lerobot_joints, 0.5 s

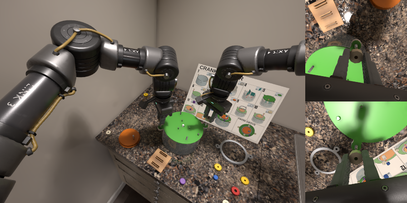R joints 108 16 -128 86 -58 19 -150, 585 -186 169, 0 0 -100, 77 64 0, 23. L joints 101 0 -112 80 -70 15 106, 548 28 169, 0 0 -100, 91 42 0, 24. Torso joints 883. Base. Camera 132 11 673, 72 9 -69, 13 -99 0
{"right_j1.pos": 108.1, "right_j2.pos": 16.0, "right_j3.pos": -127.6, "right_j4.pos": 86.5, "right_j5.pos": -58.3, "right_j6.pos": 19.1, "right_j7.pos": -149.6, "right_grip.pos": 21, "left_j1.pos": 101.4, "left_j2.pos": 0.0, "left_j3.pos": -112.2, "left_j4.pos": 80.3, "left_j5.pos": -70.0, "left_j6.pos": 15.0, "left_j7.pos": 105.5, "left_grip.pos": 22, "t1.pos": 882.6, "forward.pos": 0.0, "left.pos": 0.0, "turn_left.pos": 0.0}

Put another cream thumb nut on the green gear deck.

{"right_j1.pos": 104.9, "right_j2.pos": 15.5, "right_j3.pos": -128.3, "right_j4.pos": 85.5, "right_j5.pos": -56.7, "right_j6.pos": 16.7, "right_j7.pos": -149.7, "right_grip.pos": 0, "left_j1.pos": 98.2, "left_j2.pos": -0.5, "left_j3.pos": -113.4, "left_j4.pos": 78.9, "left_j5.pos": -68.5, "left_j6.pos": 12.5, "left_j7.pos": 104.8, "left_grip.pos": 0, "t1.pos": 882.6, "forward.pos": 0.0, "left.pos": 0.0, "turn_left.pos": 0.0}
